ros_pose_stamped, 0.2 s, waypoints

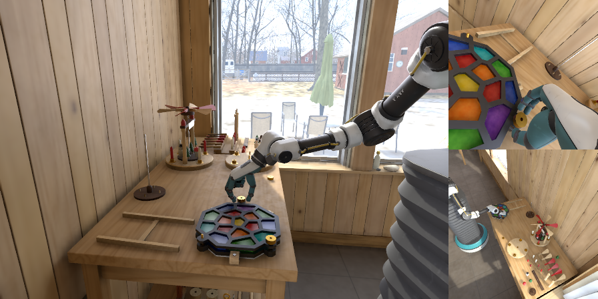R 400 -495 50, 1 0 -100, 98 -18 1, 33, tips 15 22 124, 23 71 125, 6 71 125, -10 40 66, -21 39 59. Base. Camera 578 369 489, -13 -95 -29, -99 14 0
pose: {position: {x: 0.3996, y: -0.4946, z: 0.0500}, orientation: {x: 0.768, y: 0.641, z: 0.001, w: 0.002}}
gripper: {position: 0.0335}
thumb: {thumb_x: 0.0151, thumb_y: 0.0222, thumb_z: 0.1242}
index: {index_x: 0.0235, index_y: 0.0707, index_z: 0.1253}
middle: {middle_x: 0.0060, middle_y: 0.0707, middle_z: 0.1251}
ring: {ring_x: -0.0098, ring_y: 0.0402, ring_z: 0.0657}
little: {little_x: -0.0212, little_y: 0.0393, little_z: 0.0592}
base: {forward: 0.0000, left: 0.0000, turn_left: 0.000}

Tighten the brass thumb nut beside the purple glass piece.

pose: {position: {x: 0.3998, y: -0.4946, z: 0.0502}, orientation: {x: 0.768, y: 0.641, z: 0.001, w: 0.003}}
gripper: {position: 0.0275}
thumb: {thumb_x: 0.0151, thumb_y: 0.0262, thumb_z: 0.1243}
index: {index_x: 0.0235, index_y: 0.0667, index_z: 0.1253}
middle: {middle_x: 0.0060, middle_y: 0.0672, middle_z: 0.1251}
ring: {ring_x: -0.0098, ring_y: 0.0401, ring_z: 0.0658}
little: {little_x: -0.0209, little_y: 0.0399, little_z: 0.0584}
